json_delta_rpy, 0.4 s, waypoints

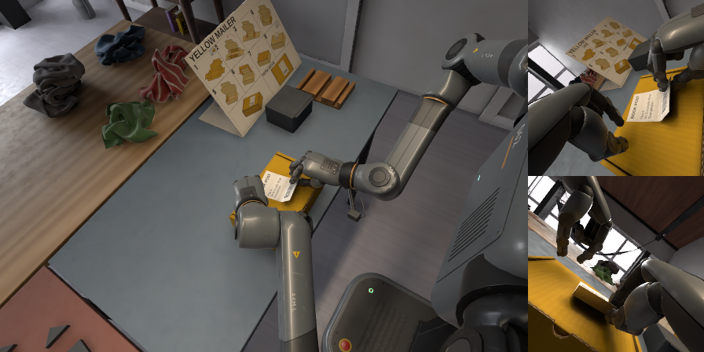R 464 -64 101, 61 8 -79, 78 10 62, 0, tips 17 35 123, 23 46 123, 6 47 125, -14 43 56. L 501 51 123, 16 -14 -98, -72 66 -21, 7, tips 16 -30 124, 25 -62 125, 6 -44 75, -13 -40 67. Base. Camera 230 311 794, 37 -41 -83, -83 -55 -10

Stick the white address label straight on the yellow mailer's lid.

{"right": {"position": {"x": -7.4, "y": 0.9, "z": 0.2}, "rotation": {"roll": -0.1, "pitch": 0.2, "yaw": -3.8}, "thumb": {"thumb_x": 2.4, "thumb_y": 15.4, "thumb_z": -5.1}, "index": {"index_x": -1.0, "index_y": -10.5, "index_z": -5.1}, "middle": {"middle_x": 0.0, "middle_y": -6.0, "middle_z": -2.7}, "ring": {"ring_x": 0.1, "ring_y": 0.1, "ring_z": 0.0}}, "left": {"position": {"x": -0.2, "y": 0.0, "z": 0.2}, "thumb": {"thumb_x": 0.0, "thumb_y": 0.0, "thumb_z": -0.1}, "index": {"index_x": -0.7, "index_y": -0.3, "index_z": -0.2}, "middle": {"middle_x": 0.0, "middle_y": 0.0, "middle_z": 0.3}}}
